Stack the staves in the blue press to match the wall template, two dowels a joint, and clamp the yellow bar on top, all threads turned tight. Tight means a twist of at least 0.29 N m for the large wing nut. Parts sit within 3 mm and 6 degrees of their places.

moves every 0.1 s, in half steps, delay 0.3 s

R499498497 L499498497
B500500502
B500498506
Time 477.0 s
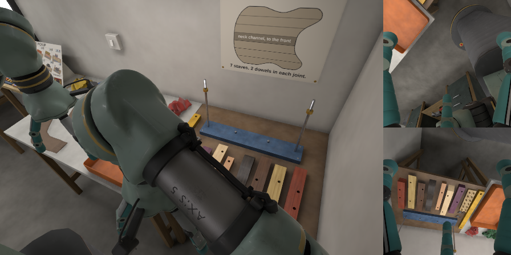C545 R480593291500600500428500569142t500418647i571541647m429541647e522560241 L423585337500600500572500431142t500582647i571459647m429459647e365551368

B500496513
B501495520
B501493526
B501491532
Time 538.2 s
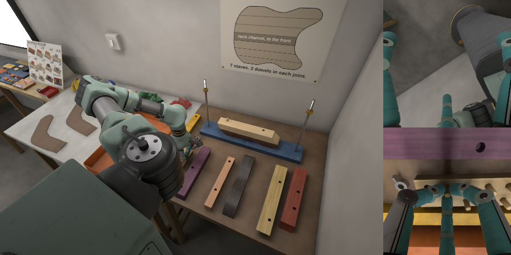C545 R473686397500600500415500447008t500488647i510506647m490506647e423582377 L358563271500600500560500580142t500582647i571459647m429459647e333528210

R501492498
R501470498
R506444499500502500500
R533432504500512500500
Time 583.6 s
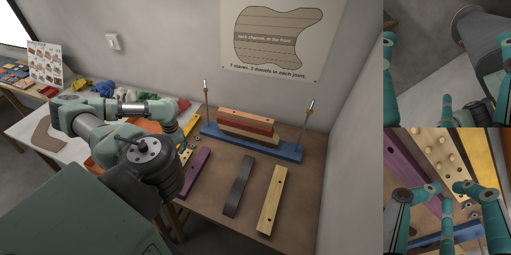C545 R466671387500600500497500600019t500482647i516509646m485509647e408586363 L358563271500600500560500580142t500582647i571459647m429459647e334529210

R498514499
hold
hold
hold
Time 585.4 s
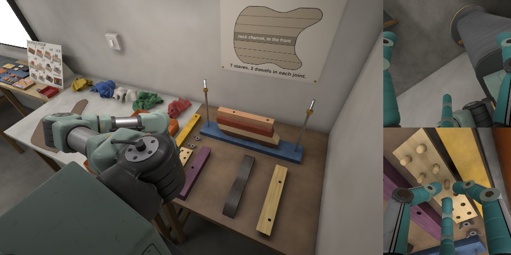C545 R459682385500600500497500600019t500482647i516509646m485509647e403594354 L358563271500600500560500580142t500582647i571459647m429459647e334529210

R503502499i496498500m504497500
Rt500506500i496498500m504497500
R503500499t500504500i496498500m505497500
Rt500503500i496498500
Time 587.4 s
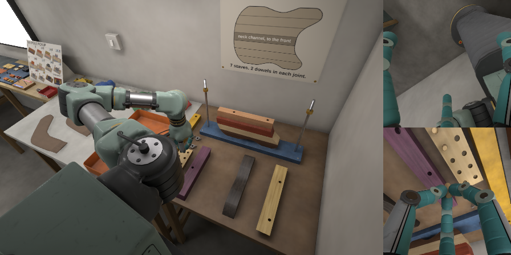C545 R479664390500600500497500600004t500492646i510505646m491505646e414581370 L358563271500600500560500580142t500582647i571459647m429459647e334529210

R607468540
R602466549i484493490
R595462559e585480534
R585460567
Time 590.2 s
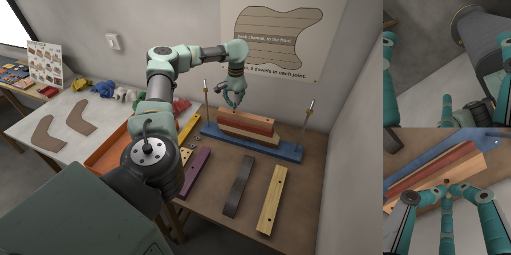C545 R533647429500600500497500600004t500492646i510506646m491505646e473575395 L358563271500600500560500580142t500582647i571459647m429459647e334529209

hold
hold
hold
hold
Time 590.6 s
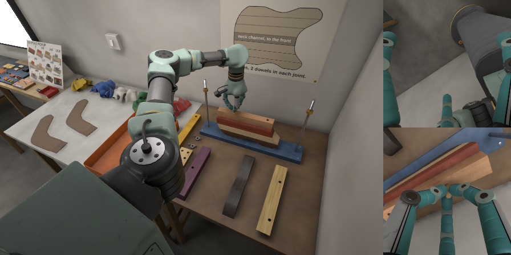C545 R533651429500600500497500600004t500492646i510506646m491505646e473577395 L358563271500600500560500580142t500582647i571459647m429459647e334529209

R501506498
R501516498t500508496i488495493m514494492e504506500
R501514498t500503499i496498498m505498498e504504500
Rt500499500i501500500m499500500e500502500
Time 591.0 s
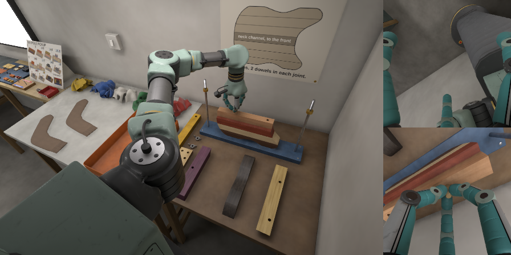C545 R533651429500600500497500600004t500492646i510506646m491505646e473578395 L358563271500600500560500580142t500582647i571459647m429459647e334529209

Rt500498500i501501500m498501500
Rt500497500i502501500m497501500
Rm498501500
Rt500498500m498501500
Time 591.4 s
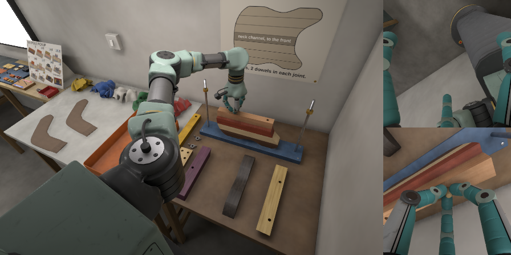C545 R533653429500600500497500600006t500491647i511506646m491505647e474578395 L358563271499600500560500580142t500582647i571459647m429459647e334529210

Rt500498500
R500494496t500494500i503502500m496503500
R500470496t500492500i505503500m495504500
R498448492t500494500i504503500
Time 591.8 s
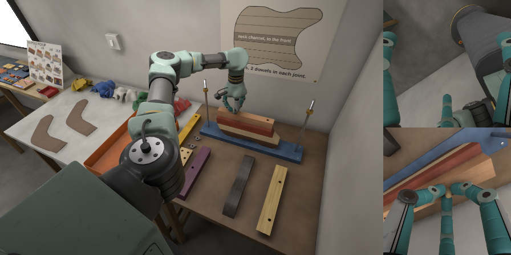C545 R533653429500600500497500600010t500489646i513507646m489506646e474578395 L358563271500600500560500580142t500582647i571459647m429459647e334529210

R481454470t500498501i501501501m499501501
R459482444
R442516426
R433538418t500501500
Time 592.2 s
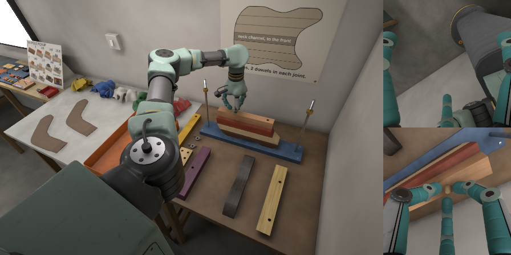C545 R533649429500600500497500600021t500481646i516509646m484509646e473576395 L358563271499600500560500580142t500582647i571459647m429459647e334529209

R428548418
R422548421e414516480
R416544427
R409540430
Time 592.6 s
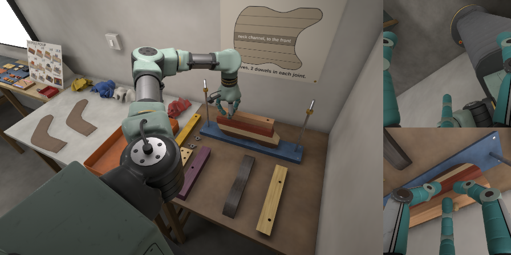C545 R524650417500600501497499600021t500482647i516509647m485509647e460574394 L358563271499600500560500580142t500582647i571459647m429459647e334529209

R405538434
R401534439
R398532444
R397532446e404522438
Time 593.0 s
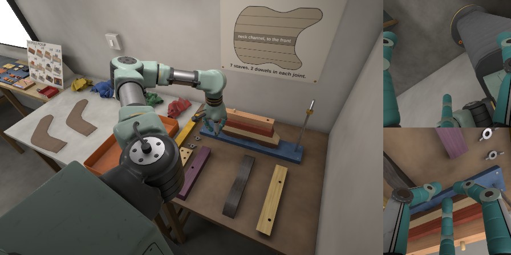C545 R508660403500600501497499600020t500482647i516509647m485509647e444577389 L358563271499600500560500580142t500582647i571459647m429459647e334529210

R397532446e402518430
R399532447
R402530449
R411532454
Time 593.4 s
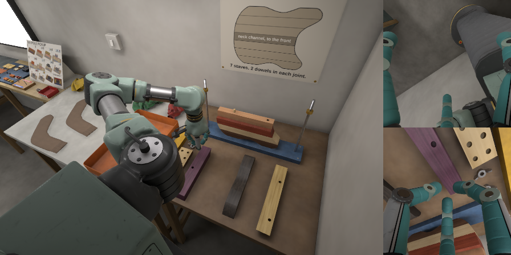C545 R489666393500600500497500600020t500482647i516509647m485509647e425582379 L358563271500600500560500580142t500582647i571459647m429459647e334529210

R438538467
R469542481
R491530495
R500514500
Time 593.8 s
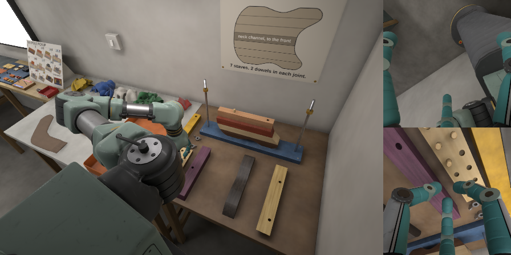C545 R470673383500600500497500600020t500482647i516509647m485509647e409587364 L358563271500600500560500580142t500582647i571459647m429459647e334529210

hold
hold
hold
R501510498500498500500
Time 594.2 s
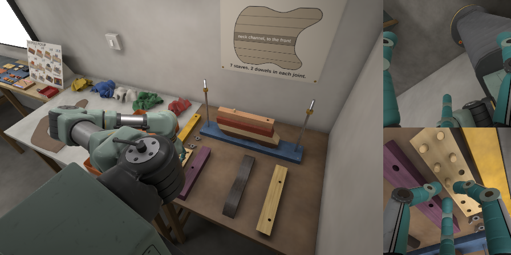C545 R466679381500600500497500600020t500482647i516509647m485509647e406592359 L358563271500600500560500580142t500582647i571459647m429459647e334529210

R500524500e502516497
R501532498
R502528501
R503518499
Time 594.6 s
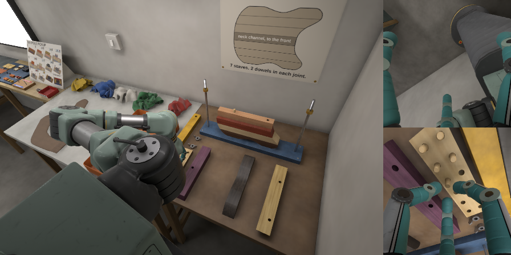C545 R466679381500600500497500600020t500482647i516509647m485509647e406593359 L358563271500600500560500580142t500582647i571459647m429459647e334529210

R502508501t500505500i496498500m504497500
R503502499i495497500m505497500
R502502497t500505500i495497500m505497500
Rt500505500i495497500m505497500
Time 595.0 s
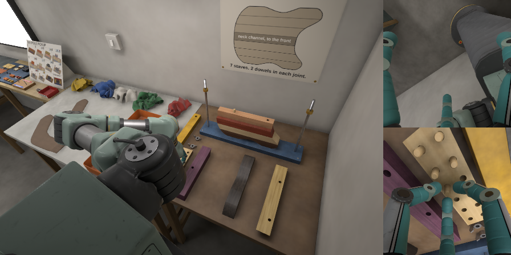C545 R466685381500600500496500600020t500482647i516509647m485509647e407597359 L358563271500600500560500580142t500582647i571459647m429459647e334529210

Rt500504498i495497497m505497497
Rt500508496i490494494m510494494
Rt500512493i484491489m516491489
hold
